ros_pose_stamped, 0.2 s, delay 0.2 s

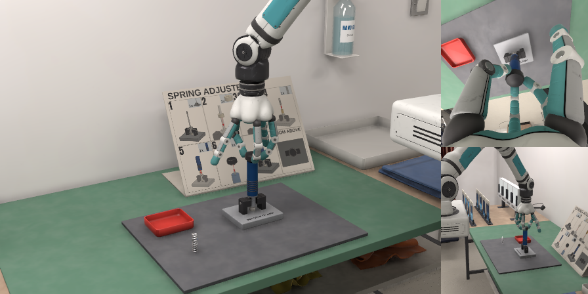R 523 314 937, 0 0 -100, -92 -38 0, 32, tips 0 -23 147, 89 -29 145, 15 19 147, -14 20 146, -97 -31 142. Camera -653 934 1417, 86 -39 -33, -42 -91 -2
pose: {position: {x: 0.5230, y: 0.3138, z: 0.9367}, orientation: {x: -0.831, y: 0.556, z: 0.000, w: 0.000}}
gripper: {position: 0.0321}
thumb: {thumb_x: 0.0000, thumb_y: -0.0235, thumb_z: 0.1466}
index: {index_x: 0.0894, index_y: -0.0290, index_z: 0.1454}
middle: {middle_x: 0.0148, middle_y: 0.0189, middle_z: 0.1468}
ring: {ring_x: -0.0139, ring_y: 0.0202, ring_z: 0.1465}
little: {little_x: -0.0974, little_y: -0.0315, little_z: 0.1417}

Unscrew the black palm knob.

pose: {position: {x: 0.5229, y: 0.3139, z: 0.9365}, orientation: {x: -0.779, y: 0.627, z: 0.000, w: -0.001}}
gripper: {position: 0.0377}
thumb: {thumb_x: 0.0000, thumb_y: -0.0274, thumb_z: 0.1467}
index: {index_x: 0.0914, index_y: -0.0290, index_z: 0.1444}
middle: {middle_x: 0.0165, middle_y: 0.0222, middle_z: 0.1470}
ring: {ring_x: -0.0172, ring_y: 0.0229, ring_z: 0.1466}
little: {little_x: -0.0978, little_y: -0.0315, little_z: 0.1424}
